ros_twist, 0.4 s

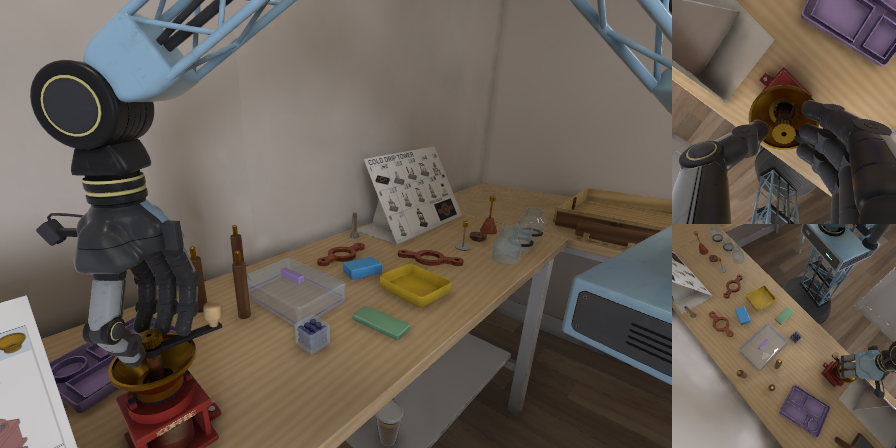R 460 680 183, -1 1 -100, 77 -64 -1, 37, tips 0 -31 176, 30 29 179, 0 29 178, -30 29 178. Camera 0 687 467, 79 -51 -34, -54 -84 -1

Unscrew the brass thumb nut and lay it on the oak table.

twist: {linear: {x: -0.002, y: -0.002, z: 0.001}, angular: {x: 0.00, y: 0.00, z: -1.77}}
gripper: {position: 0.038}
thumb: {thumb_x: 0.000, thumb_y: 0.000, thumb_z: 0.000}
index: {index_x: 0.000, index_y: 0.000, index_z: 0.000}
middle: {middle_x: 0.000, middle_y: 0.000, middle_z: 0.000}
ring: {ring_x: 0.000, ring_y: 0.000, ring_z: 0.000}
